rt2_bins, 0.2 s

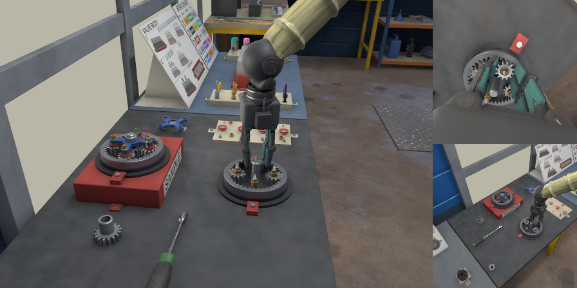R 651 -294 54, 1 0 -100, -89 -46 -1, 35. Base. Camera 456 475 509, 32 -82 -47, -93 -36 0

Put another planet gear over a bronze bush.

0 127 128 126 128 128 128 255 128 128 128
